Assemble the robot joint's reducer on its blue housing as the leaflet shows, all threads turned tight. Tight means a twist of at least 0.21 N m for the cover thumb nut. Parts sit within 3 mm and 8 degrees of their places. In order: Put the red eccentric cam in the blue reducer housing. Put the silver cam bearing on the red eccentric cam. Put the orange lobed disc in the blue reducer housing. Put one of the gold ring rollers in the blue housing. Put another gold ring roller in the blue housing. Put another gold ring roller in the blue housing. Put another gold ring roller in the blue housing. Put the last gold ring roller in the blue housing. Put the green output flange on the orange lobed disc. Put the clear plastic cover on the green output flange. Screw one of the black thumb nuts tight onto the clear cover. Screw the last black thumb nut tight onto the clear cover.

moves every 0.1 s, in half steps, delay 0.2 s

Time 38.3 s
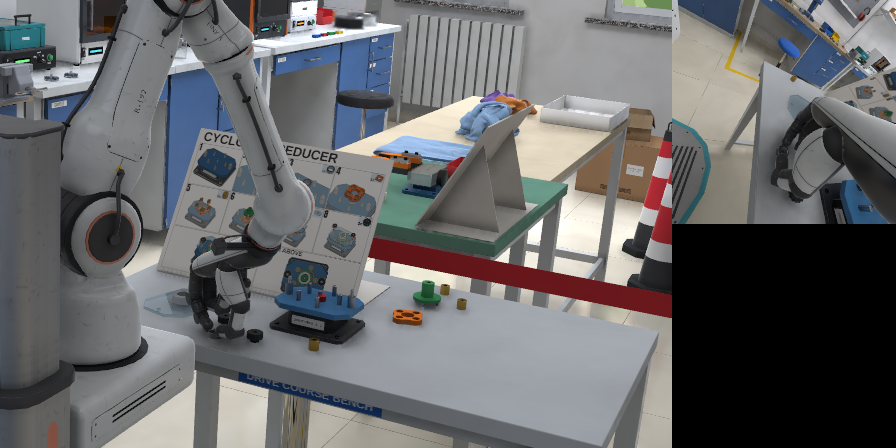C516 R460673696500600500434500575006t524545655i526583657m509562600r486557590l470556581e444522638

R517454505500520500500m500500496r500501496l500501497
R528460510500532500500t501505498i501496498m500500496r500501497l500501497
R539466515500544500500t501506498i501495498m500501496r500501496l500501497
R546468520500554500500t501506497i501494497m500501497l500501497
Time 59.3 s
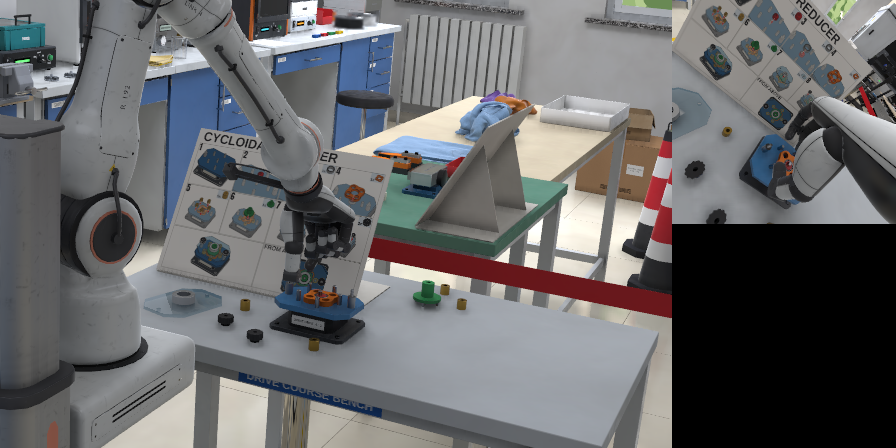C516 R494653719503600499531500595029t523530656i524601657m509561598r486559584l468558577e434518632

R430540534503476505500r500500503l500500504
R443542525503480505500m500500501r500500503
R466536515503490503500r500500503
R486528506502496501500r500499502l501500501
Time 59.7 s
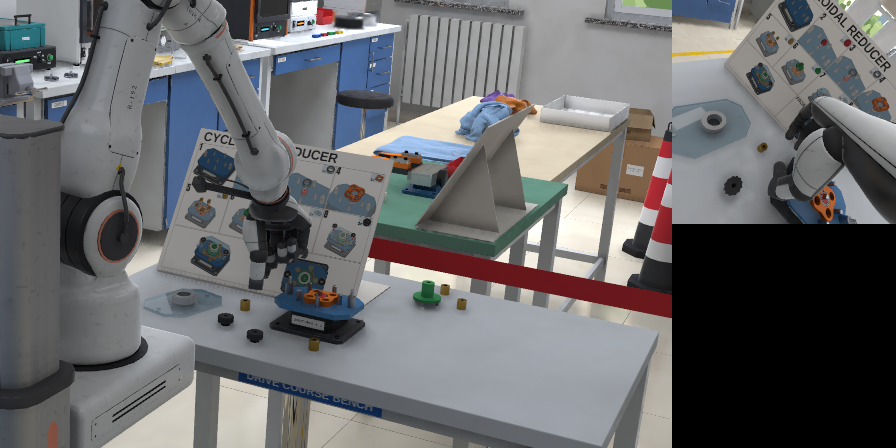C516 R476661728502600499512501599029t523531656i523602657m509561605r486558590l469556582e436520638

R496516501
R500504500
hold
hold
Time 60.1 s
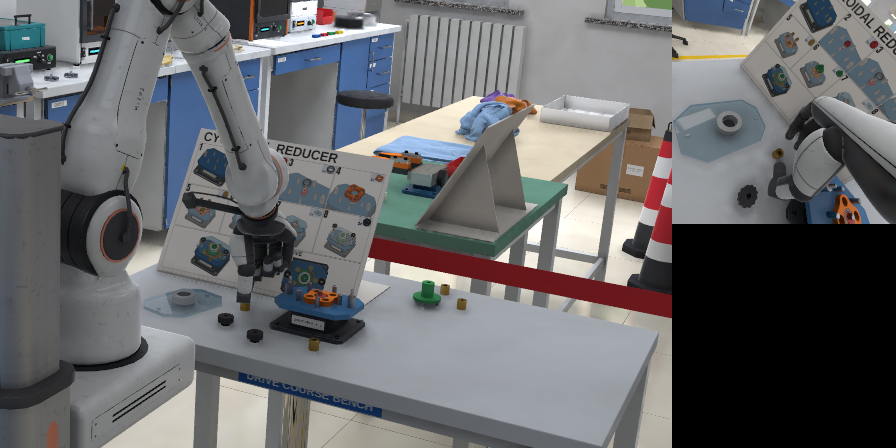C516 R471667730501600499506501600029t523531656i523602657m509562605r486558593l470556584e438522644

hold
R501510498t501505499i501495500
R501522498
R500516500
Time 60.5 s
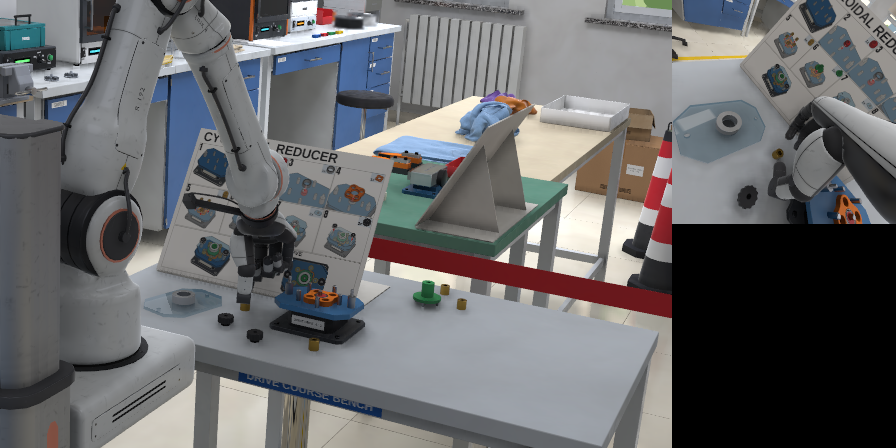C516 R471667730501600500506500600029t523531656i523602657m509562605r486557593l470556584e438522644

R500504500t500503500i500494500
Rt500505500i500494500
Ri500494500
Ri501494500
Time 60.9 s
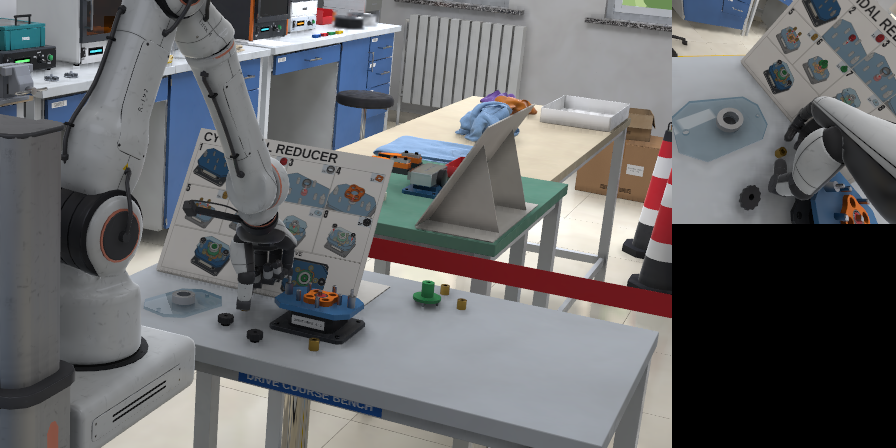C516 R471671730500600500506500600022t524536655i524596657m509562605r486557593l470556584e440523646

Rt501502500i501494500
Rt501502500i501494500
Rt500503500i500494500
Rt500504500i501494500
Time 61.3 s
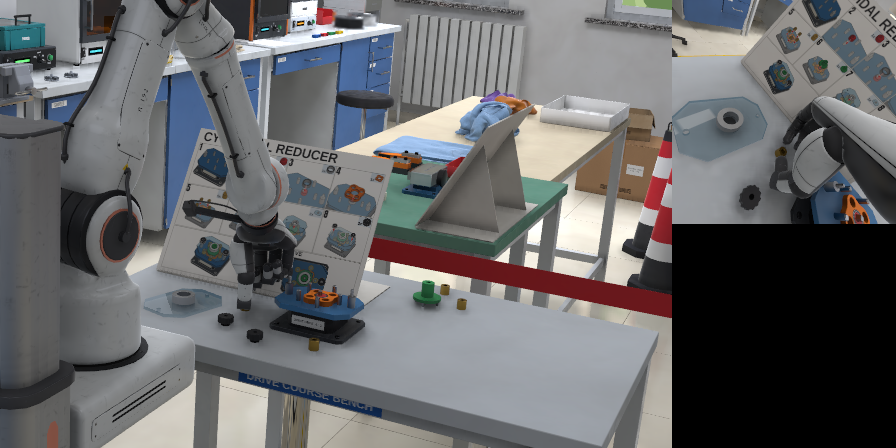C516 R471671730500600500506500600014t524540655i525589657m509562605r486557593l470556584e440523646

Rt500504500i501494500
Rt500505499i501494499
Rt500505499i500494499
Rt500500499i500499499
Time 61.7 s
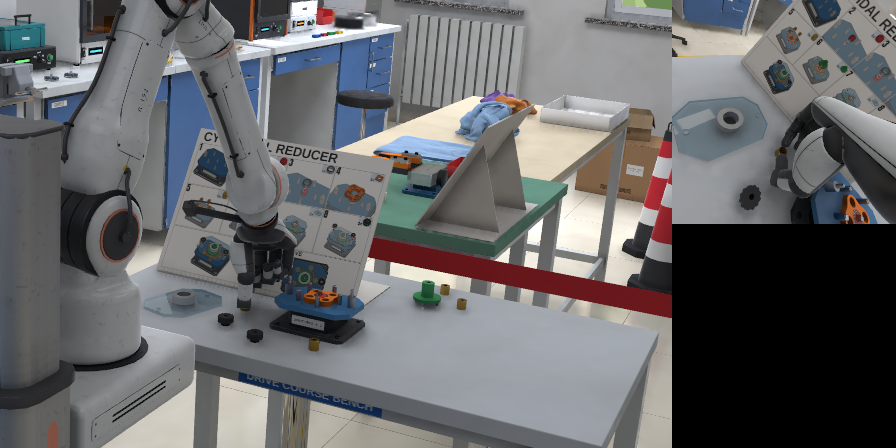C516 R471671730501600500506500600005t525545655i526581657m509562605r486557593l470556584e440523646

Rt500502499i500497498
Rt501503498i501496497m500500496r500500496l500500497
Rl501500496
Rt501505498i501495498m500500495r500500496
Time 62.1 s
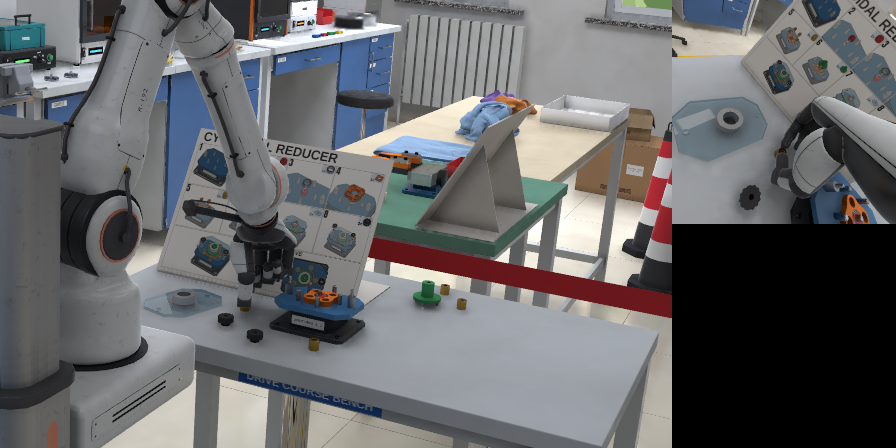C516 R471671730501600500506500600003t524546654i526579657m509562605r486557593l470556584e440523646

Rm500500495r500500496l501501496
R501494498t501506498i501494498r500500496
R501470496t500507498m500500496r500501496l501501497
R505442495i501493497m500500496r500501496l500501497
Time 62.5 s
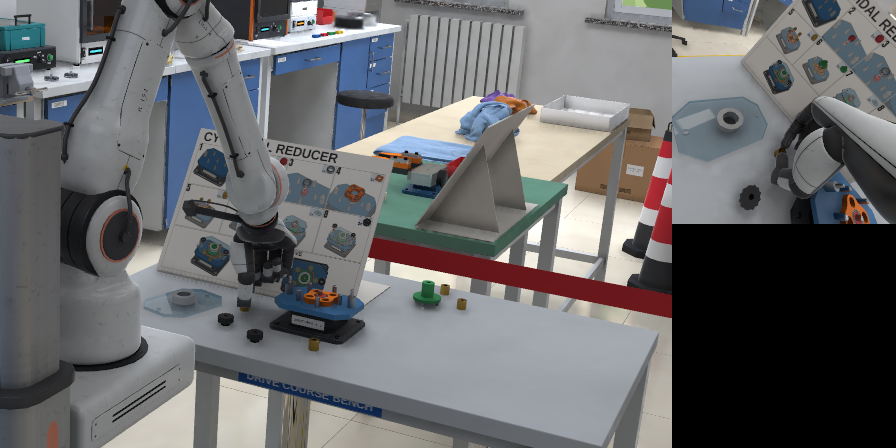C516 R471671730500600500506500600003t525546654i526578656m509562599r486557589l470556580e440523646

R517424490499504502500
R532416484499508502500t501507497m500500496r500501496l500501497
R551426473500512500500
R571442464498518499500t501508497m500501497r499501497l500501497
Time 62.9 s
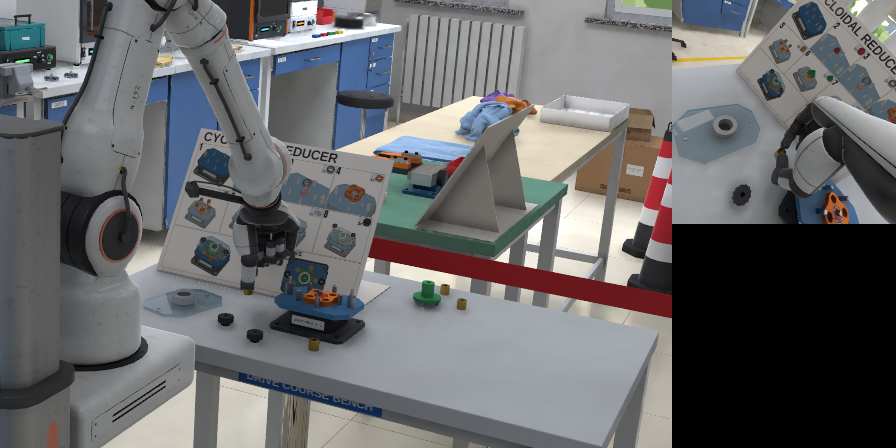C516 R472662730501600500507500600002t524546655i526578657m509562595r486558584l470557576e435520638

R584464460498520501500
R591482457498520501500m500502498r499502498l500501499
R594492456498522499500
R592498456498524499500
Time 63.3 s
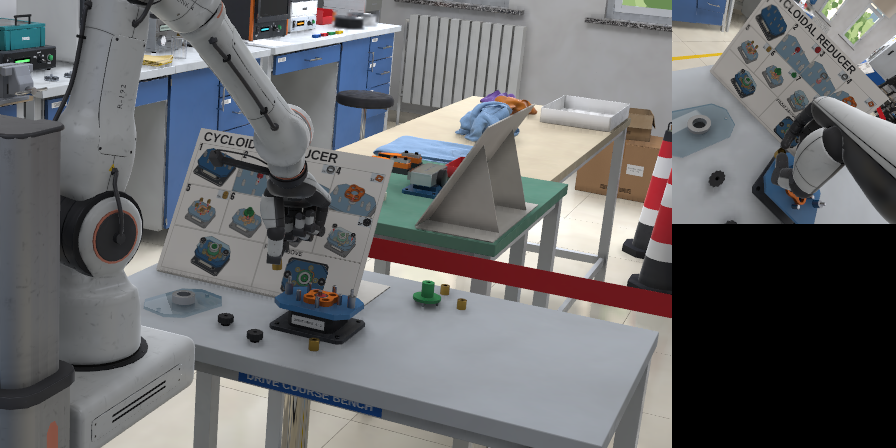C516 R487647723500600501520499598003t524546655i526578657m509563591r486559580l469559573e432518629

R580508460498520499500
R570516468499516498500
R543524479499510498500
R522526490499506498500
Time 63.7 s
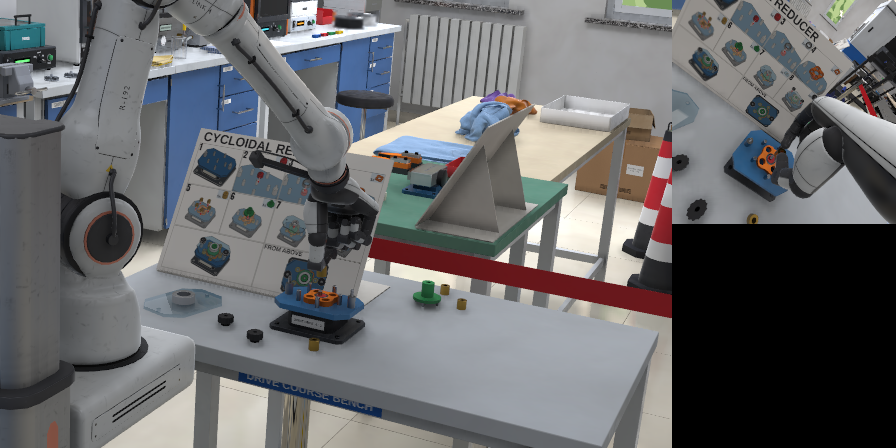C516 R506646713499600500535500594003t524546655i526578657m509564589r485560579l469559572e436519630

R505516495
R501504498t501506497i501495497r500501500
hold
Rt501504498i501497498m500500501
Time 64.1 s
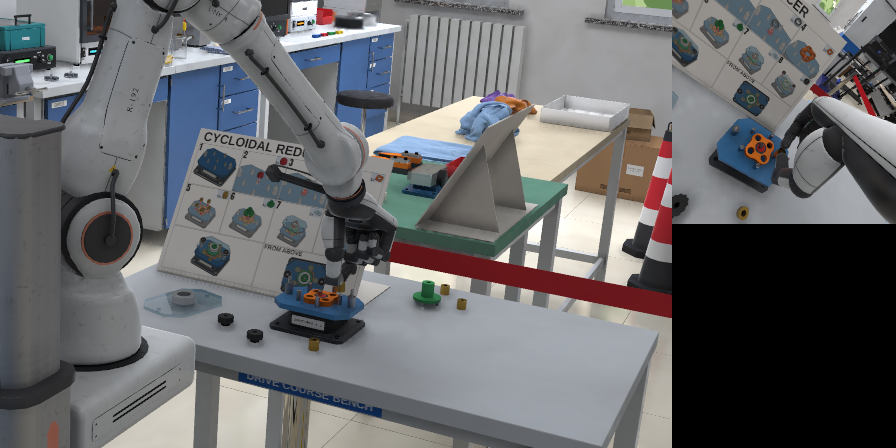C516 R513651711499600500540500592003t524546655i526578657m509564589r485560579l469559572e441520632

Rm500499503r500500502l501499502
Rm500499504r500499503l501499503
Rr500499503l501499503
hold
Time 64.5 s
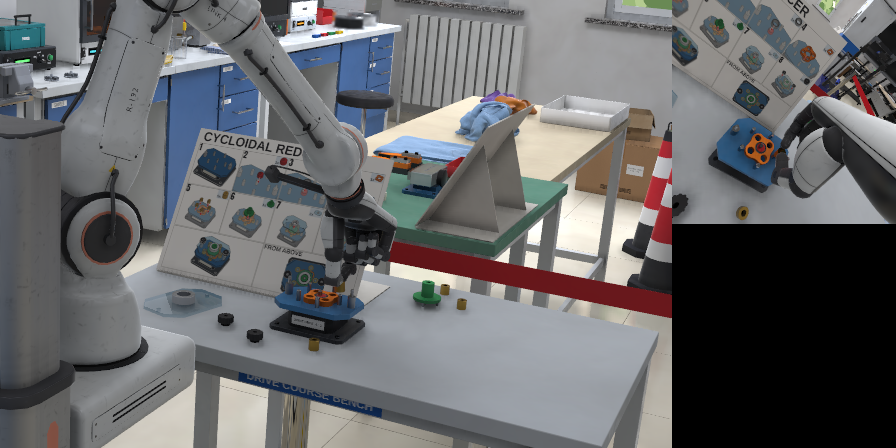C516 R513651711500600500540500592003t525546655i526578657m509564590r486561580l469559573e441520632

R501500498502500501500m500499502r500500501
R502502499506500508500
R504504499510500515500
R506504500509500513500
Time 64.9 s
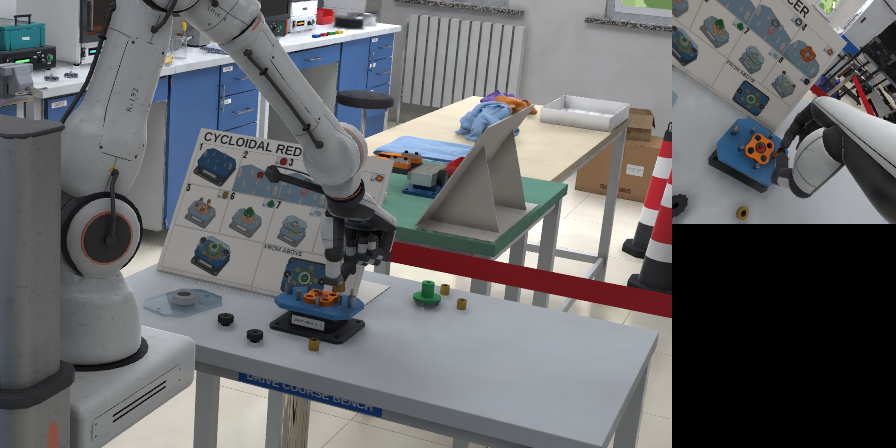C516 R513651711500600500540500592003t525546655i526578657m509563593r486560583l469558576e441520632

R502502501t500505498i500496498
R498506499m500501499r500500499
R499508498i501495498m500501497r500501498l500500499
R499512498t501504499i501497499m500501498
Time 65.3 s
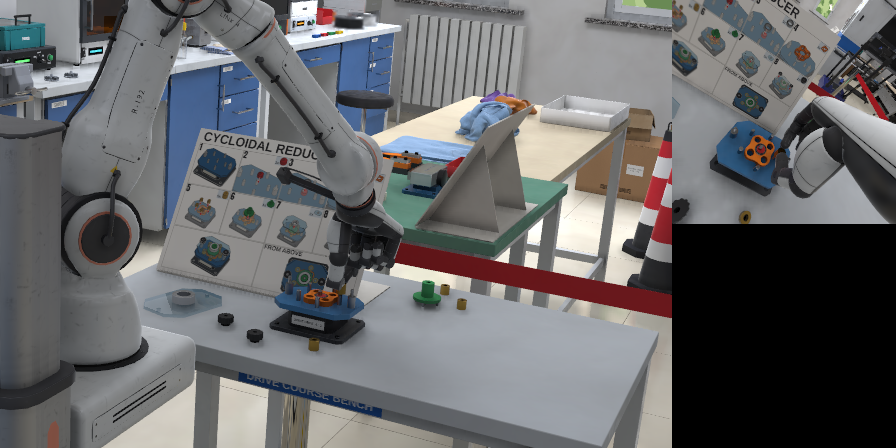C516 R513652711492600505540498592002t525546655i526578657m509562595r486560584l469558576e445521633

R498514499r499500500l501500500
R498516499t501504498m500500502
R500516500r500499502l501500501
R500512500
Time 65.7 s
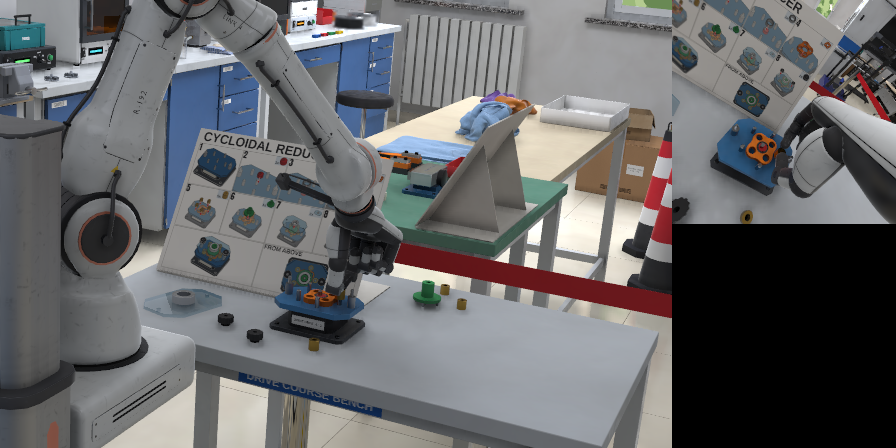C516 R513655711492600505540498592003t524547655i526578658m509563592r486560582l469558575e447522634

hold
R499502498
Ri500496498
Rt500505498m500500499r500501499l500500499
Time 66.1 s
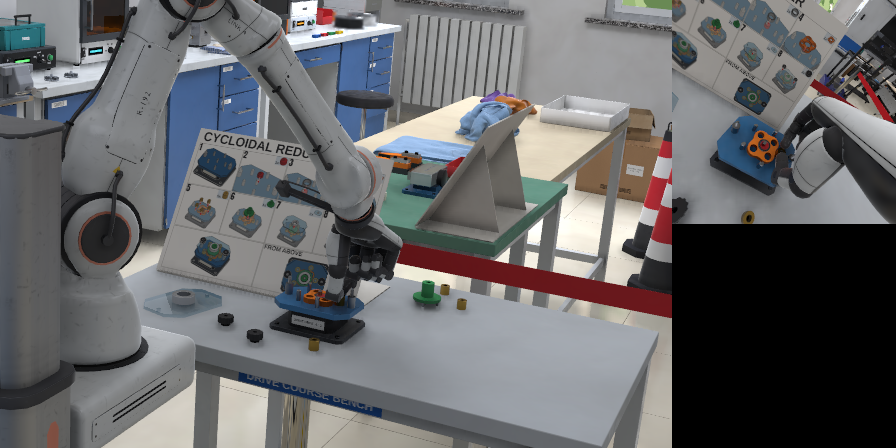C516 R513658711492600505540498592003t525546655i527578657m509563594r486559584l470558576e448522635

Rt501506498i501495498m500500497r499501497l500500498
Ri501494497m500500496l500501497
Rt501507497m500501497r500501497
Rm500501498r500501498
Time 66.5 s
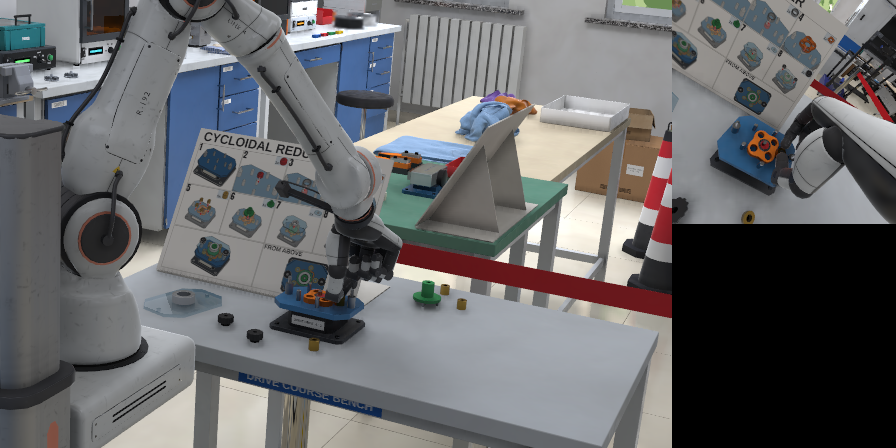C516 R513658711492600505540498592003t525546655i526578657m509563593r486560583l469558575e448522635

hold
Rt501506498i501495498
R498500499t500502499i500498499
R498498499t500499500i500501500m500500501r500500501
hold
Rt500498500i500503500
Rt500497500i499505500m500499501r500499501l500499501
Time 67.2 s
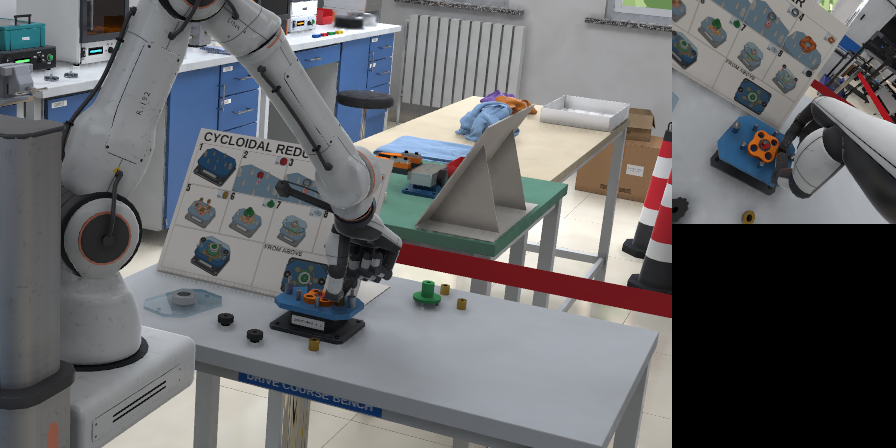C516 R513658711492600505540498592004t525546655i526578657m509564590r486561580l469559573e448522635

Rt500493500i499512500m500497505r500499503l501497504
Rt500496500m500498510r500495506l501498508
Rt500499500i499506500m499498510r500498509l501498507
Rt500502500m499500509l501499504
Ri500500499r500501505l500500502
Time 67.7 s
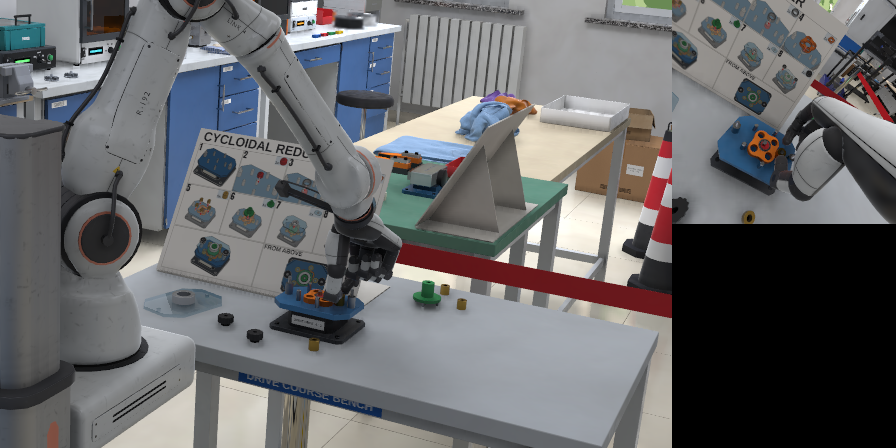C516 R513658711492600505540498592012t524541655i525587657m510562594r486559583l469557575e448522635

R500496500i500501499r500500503l501500503
R502478501t500496500i500505499m500501502r500500503
R506458502i499504500
R518454511500502500500l500500501
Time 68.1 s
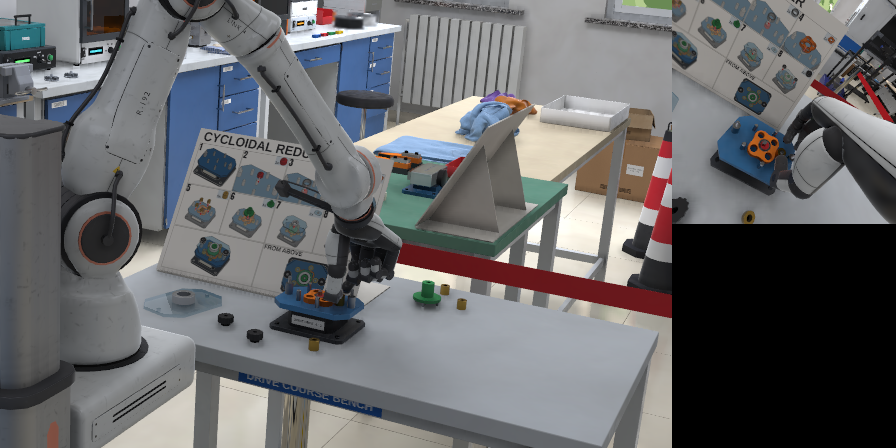C516 R513658711492600505540498592013t524542655i525591656m509561604r486557592l469556582e448522635

R535466524498506499500
R557486539499508498500
R573506550499508498500
R578518554497510497500
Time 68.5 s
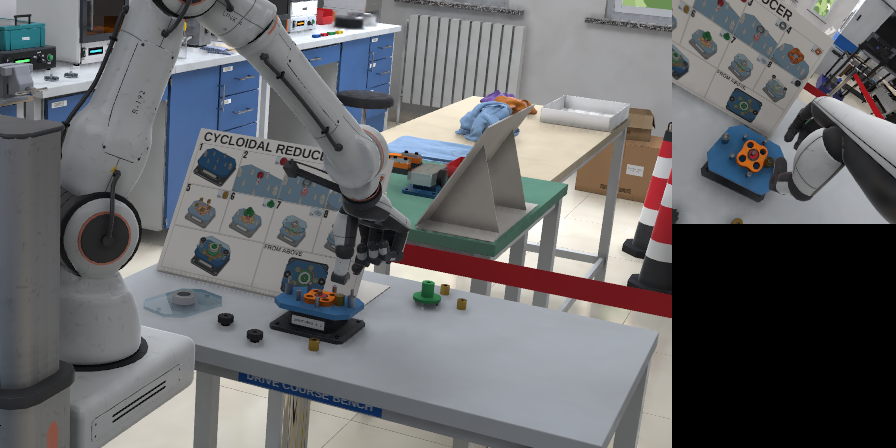C516 R518649714492600505542498591019t524538655i524595656m509562606r486557594l470556584e446522634

R582522557497512495500
R582524557500512494500
R582524557500510494500
R580522556500510494500
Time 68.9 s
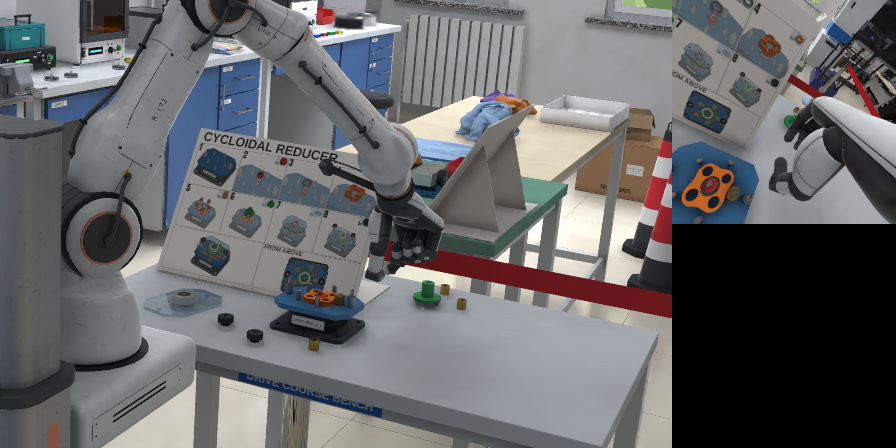C516 R535652726494600503549501587019t524538655i524595656m509562606r486557594l470556584e458529644

R582522557500512494500
R582522557498512491500
R580524556498510491500
R569524551500510494500
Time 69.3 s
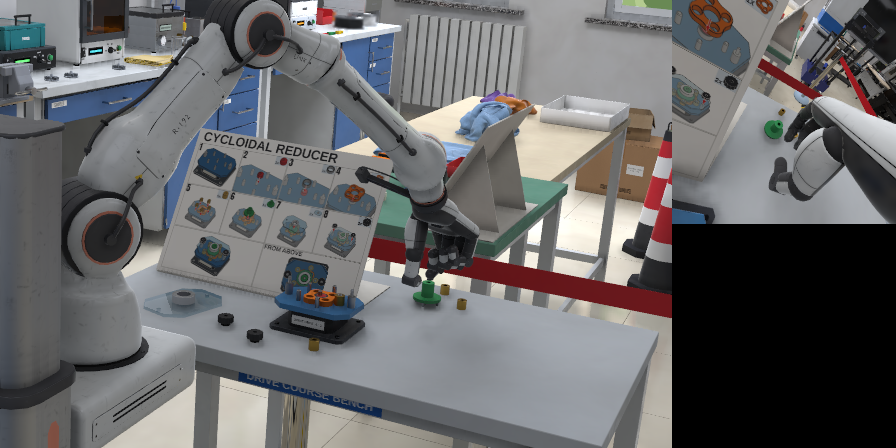C516 R553658738496600501555501583019t524538655i524595656m509562606r486557594l470556584e470541654

R557526541502508494500
R540526528502506494500
R522524517
R508514509
